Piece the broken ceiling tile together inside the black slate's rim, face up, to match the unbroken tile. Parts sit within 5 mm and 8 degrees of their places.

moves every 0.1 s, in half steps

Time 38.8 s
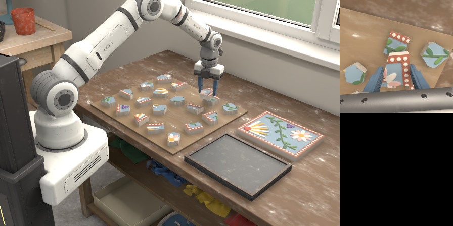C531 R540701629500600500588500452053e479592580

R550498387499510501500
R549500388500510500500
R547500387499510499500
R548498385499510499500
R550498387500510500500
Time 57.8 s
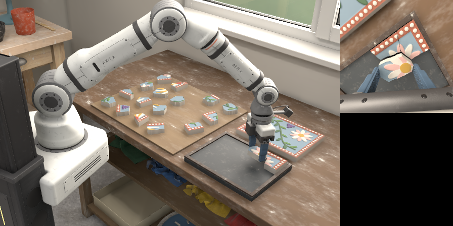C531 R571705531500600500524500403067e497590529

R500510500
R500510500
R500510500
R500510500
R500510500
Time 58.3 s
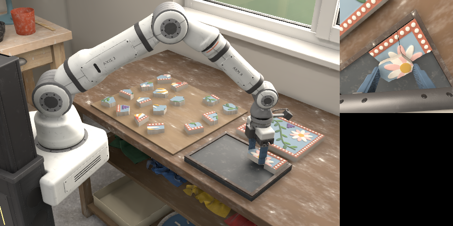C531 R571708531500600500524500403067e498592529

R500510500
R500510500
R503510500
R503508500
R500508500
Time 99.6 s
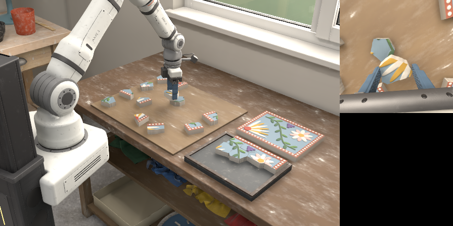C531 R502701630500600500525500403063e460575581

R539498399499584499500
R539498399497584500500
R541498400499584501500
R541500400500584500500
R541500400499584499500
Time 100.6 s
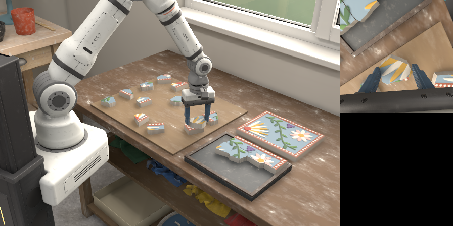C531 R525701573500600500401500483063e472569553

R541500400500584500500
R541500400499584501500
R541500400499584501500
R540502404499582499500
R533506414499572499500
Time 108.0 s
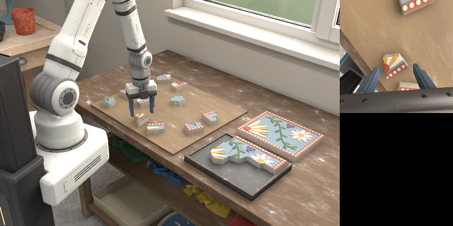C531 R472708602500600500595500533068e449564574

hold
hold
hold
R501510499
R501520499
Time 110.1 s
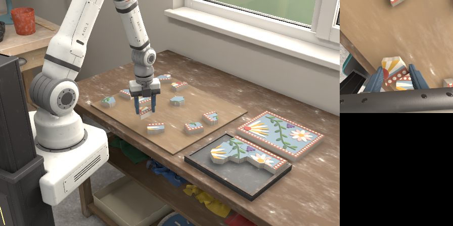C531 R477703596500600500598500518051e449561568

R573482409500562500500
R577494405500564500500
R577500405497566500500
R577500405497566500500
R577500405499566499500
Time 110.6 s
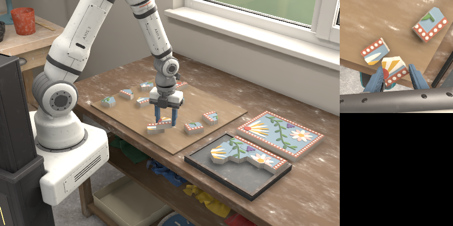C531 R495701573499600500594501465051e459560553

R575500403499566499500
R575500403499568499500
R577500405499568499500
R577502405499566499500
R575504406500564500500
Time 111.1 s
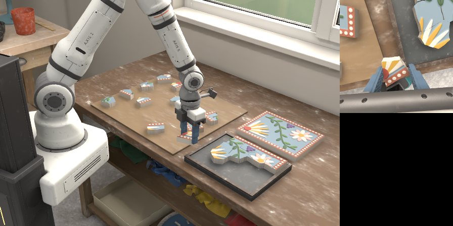C531 R517701546500600501551500414051e469562538

R566508417500556500500
R554512433497546500500
R537514455497532500500
R523516475499520499500
R511510488
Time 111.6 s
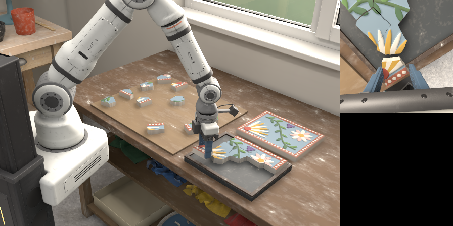C531 R528705532500600500521500402051e477568530

hold
hold
hold
R500502500
R500506500
R501510501
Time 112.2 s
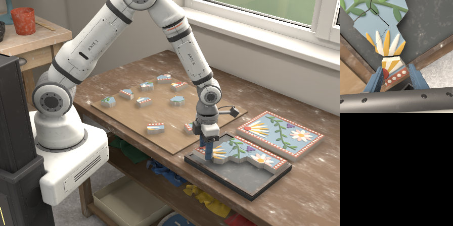C531 R528706532500600500521500402051e478568530

R501510501
R500510500
R500510500
R500510500
R501510501
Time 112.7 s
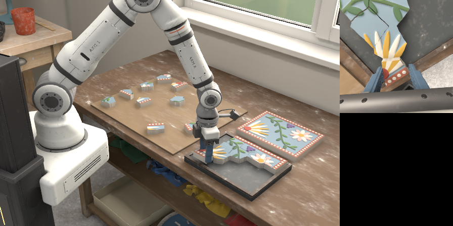C531 R528709532500600500521500402051e480570530

R500510500
R500510500
R499510499
R501510499
R501508499
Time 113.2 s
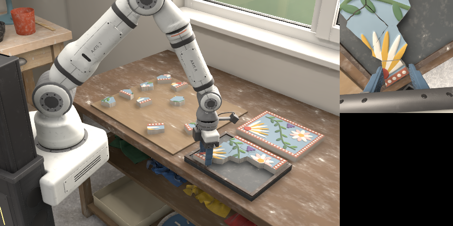C531 R528711532500600500521500402051e482572530

hold
hold
R499502499500500500510
R499502499500500500506
hold
hold
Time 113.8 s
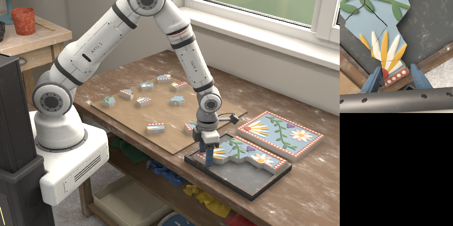C531 R528712532500600500521500402057e482572530

R500490500
R499476501
R498464511500498500500
R495460530500496500500
R489468560500492500515
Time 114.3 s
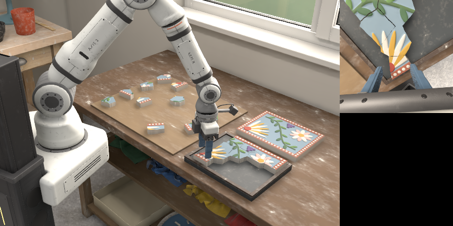C531 R527704536500600500523500403057e478568531

R483480595500488500500
R479492617500484500500
R476498623500484500500
R476500623501484501500
R477500622501484501500
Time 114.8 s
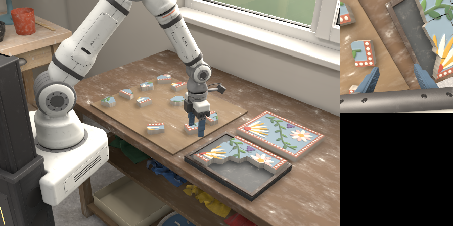C531 R522703567500600500536500407072e473567547

R477500622501482501500
R476500623501482499500
R476500623501484499500
R476500623501484501500
R477500622501484501500
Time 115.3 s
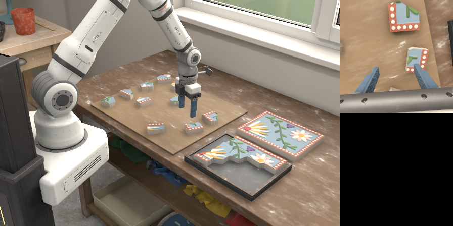C531 R516703597500600499549499413072e468571565

R477500622501484501500
R476500623501484501500
R476502623503482500500
R478508612501484499500
R481514593500488500500
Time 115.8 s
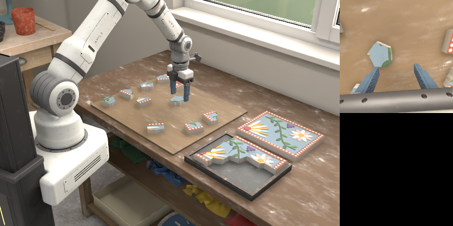C531 R509704631500600499562499422072e464579582

R487522566501492501500
R493524542503494500500
R496518520
R499508507
R501502501500500500500
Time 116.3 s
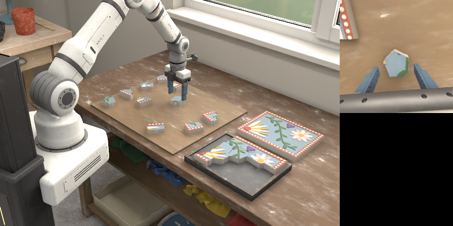C531 R508708639500600500565500424072e464585588

hold
hold
R500510500
R500520500
R500524500
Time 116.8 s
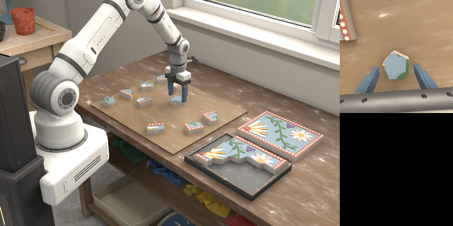C531 R508711639500600500565500424072e465586589

R500520500
R499512499
R500506500500500500472
hold
hold
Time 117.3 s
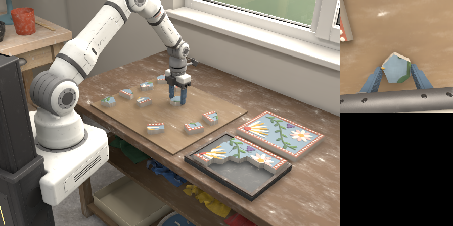C531 R508714639500600500565500424056e466588590

hold
R499500499
hold
R500498500
R500486500
R501472499
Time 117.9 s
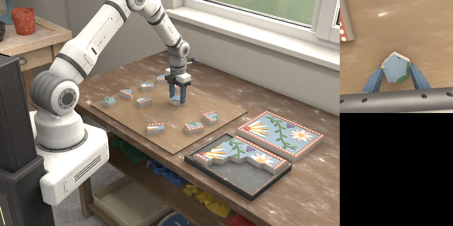C531 R508712639500600500565500424055e466588590

R502456491500498500500
R507448477500496500500
R522454442500488500500
R534470404500480500500
R543484383500476500500
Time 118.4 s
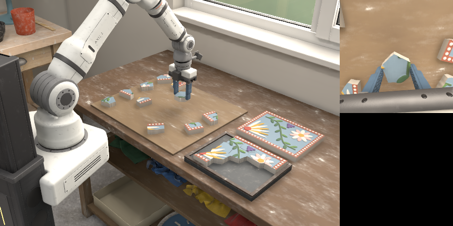C531 R514702624500600501573500432055e465578580

R542494380500476500500
R544498381499476501500
R544500381497476500500
R544500381499476499500
R544500381499476499500
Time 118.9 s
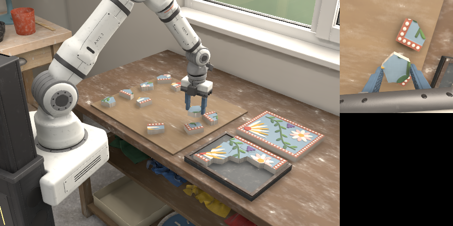C531 R524701596500600500585500448055e472573563

R542498380500476500500
R542500380500476500500
R544500381499476499500
R544500381499476499500
R544498381499474499500
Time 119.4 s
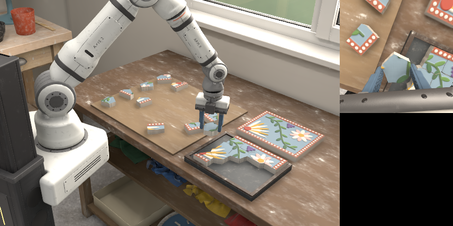C531 R536701561500600501596500470055e478571546

R544498381499474499500
R544500381499476499500
R541502384500478500500
R537506399499480501500
R529510419497482500500
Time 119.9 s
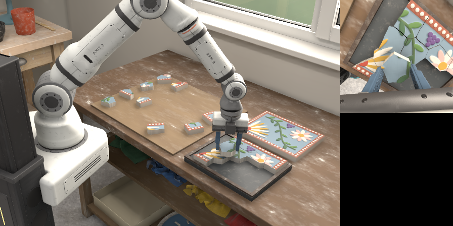C531 R547702531499600500600501491055e484574530

R522516445499488499500
R514516467499494499500
R506510484
R501504496500498500500
hold
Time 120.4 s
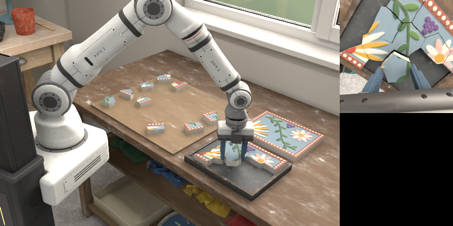C531 R549705525500600500600500496054e487578526

R500498500
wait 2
R500502500
R500506500500498500500
R501510501500496500500
R501510501
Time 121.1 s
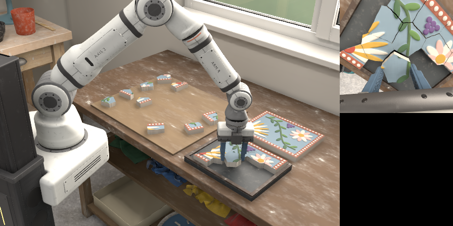C531 R549706525500600500600500497054e488578526

R499508501
R499508501
R499510501
R500510500
R500510500
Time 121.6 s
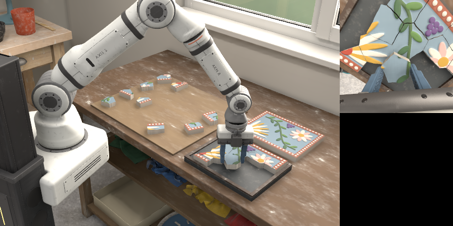C531 R549709525500600500600500498054e489580526

R500510500
R500510500
R500508503
R499506501
hold
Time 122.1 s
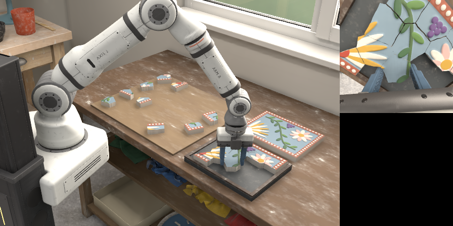C531 R549711526500600500600500498054e490581526

hold
R500500500
hold
R500500500500500500510
R500500500500500500506
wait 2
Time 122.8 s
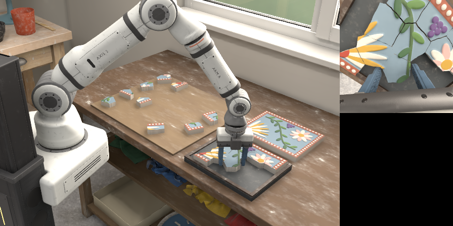C531 R549711525500600500600500498063e490581526

R500492500
R500476500
R495464509500506500500
R486460528500518500500
R469468558500534500515
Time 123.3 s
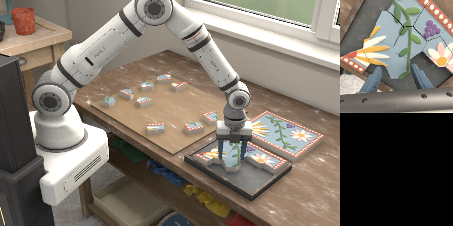C531 R549706527500600500600500494060e487577527

R454480591500552500500
R446492609500564500500
R443498615500568500500
R442500614501568501500
R442500614501568501500
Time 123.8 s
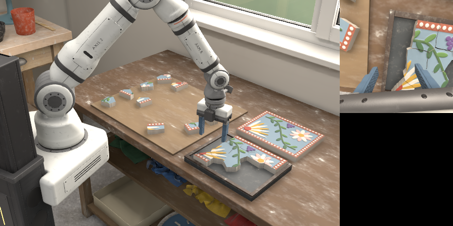C531 R534702555500600500580500440075e478571542

R442500614501570501500
R440500615500570500500
R440500615500568500500
R443500615503568500500
R443500615503568500500
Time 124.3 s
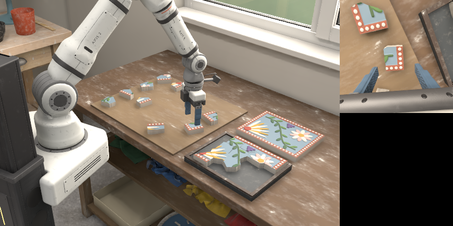C531 R520702583500600499535499406075e470569559

R443500615501570501500
R443500615501570501500
R443500615501568501500
R442500614501568501500
R442500614501568501500
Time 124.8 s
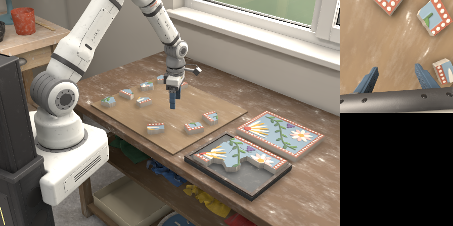C531 R504702617500600500467500406075e461572576

R442500614500570500500
R443500615500570500500
R443500615503568500500
R442500614503568500500
R442500614501568501500
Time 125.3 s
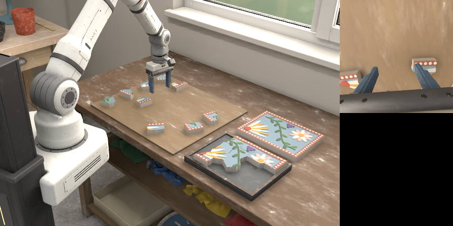C531 R488703647500600500417500444075e452579591

R443502615500570500500
R447508605500564500500
R456514586503552500500
R468520563503538500500
R480524538501524501500
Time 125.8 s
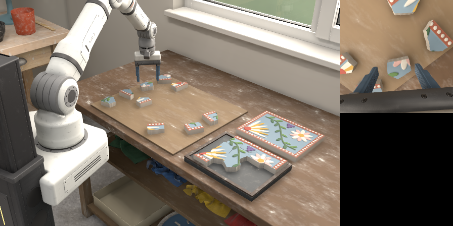C531 R475705672500600500400500492075e446591604

R491520519500512500500
R498508506
hold
hold
R500500500
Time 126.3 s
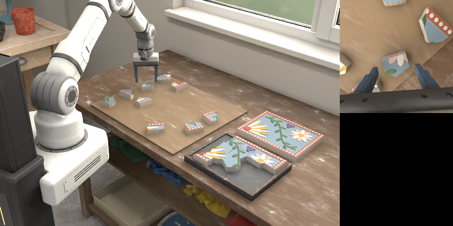C531 R474708675500600500400500498075e445594606

R500504500
R499512499
R500518497
R500518497
R501514499
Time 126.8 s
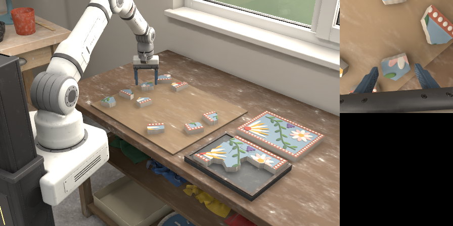C531 R474712675500600500400500498075e446595607

R500508500
R500504500501500501472
hold
hold
hold
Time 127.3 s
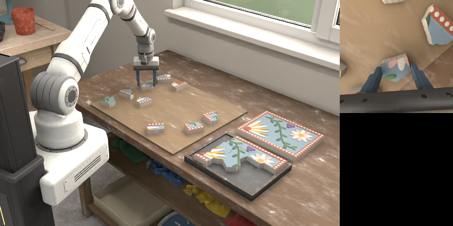C531 R474712675500600500400500498059e446596607

hold
hold
R500492500
R500478500
R501462496
R505450488499496499500
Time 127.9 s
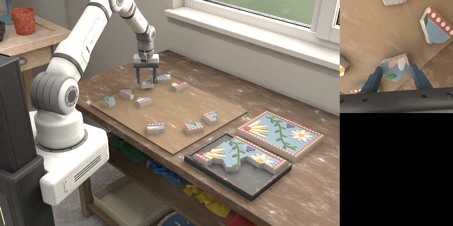C531 R474710675500600500400500498059e446593606

R522452463499486499500
R542462428500472500500
R559476403501464501500
R563488393500460500500
R564498391499458499500
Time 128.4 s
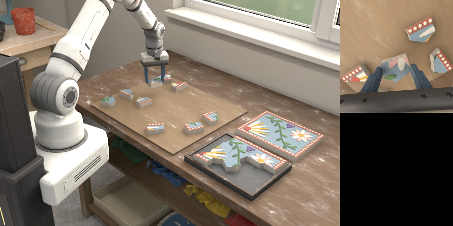C531 R486700655500600501404500472059e450581594

R564500391499458499500
R566498390500458500500
R564498391500458500500
R564500391497458500500
R564500391497458500500
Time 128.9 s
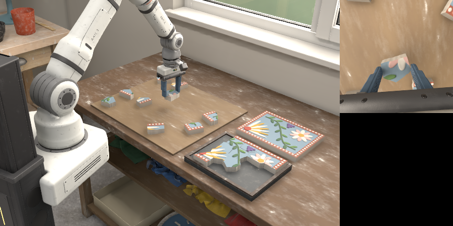C531 R501700629500600501419501441059e460574579

R564500391499458499500
R564498391500460500500
R564498391499458499500
R566500393499458499500
R564500391499458499500
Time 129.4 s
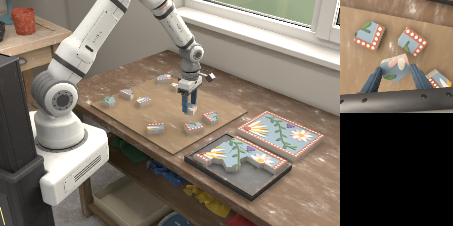C531 R518700600500600500448500415059e469571564

R564498391500458500500
R566498393500458500500
R566500393499458499500
R564500391499458499500
R563500393499458499500
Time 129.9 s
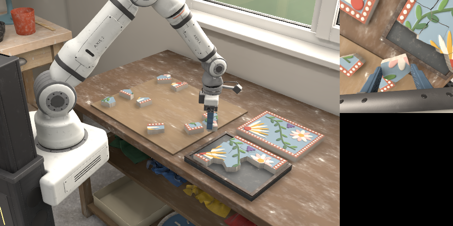C531 R537700568500600500488500401059e478572549

R564500391499458499500
R564500391499458499500
R564500391500458500500
R564500391500458500500
R561504401499462499500
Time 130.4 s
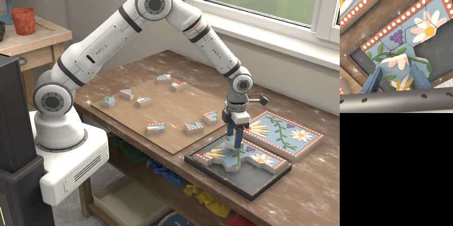C531 R554700539500600501526501403059e487578533

R550508416499468499500
R536512438499476499500
R525516460499484499500
R513514479500492500500
R505506491500496500500
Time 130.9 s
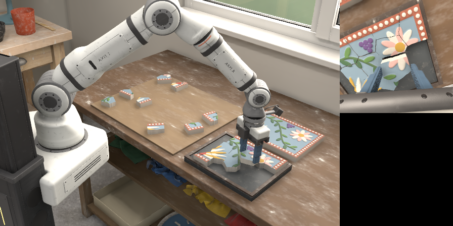C531 R563703524500600500545500411059e493584525

hold
hold
hold
hold
hold
R501504501
